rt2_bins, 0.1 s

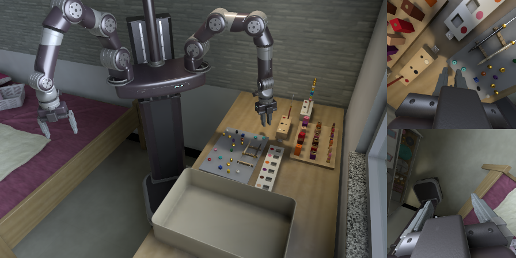R 309 -446 301, 0 0 -100, 0 -100 0, 94. L 268 485 111, 7 10 -99, -3 -99 -10, 19. Base. Camera 1321 -139 951, -79 18 -59, 26 97 -4

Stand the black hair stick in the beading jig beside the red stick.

0 128 128 128 128 128 128 0 136 122 126 128 139 117 202 128 128 128
